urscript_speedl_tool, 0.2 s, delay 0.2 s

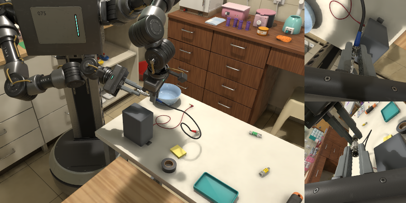R -43 542 797, 89 20 -41, -45 59 -68, 13. L 17 548 768, -6 96 26, -45 21 -87, 13. Camera 1571, 1 60 80, 100 -2 0

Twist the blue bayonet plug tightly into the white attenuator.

speedl(in_tool([0.000, 0.000, 0.000, 0.00, 0.00, 0.00]), a=5) # right
rq_move(255) # right
speedl(in_tool([-0.016, -0.004, 0.002, 0.02, 0.06, -0.04]), a=5) # left
rq_move(255) # left
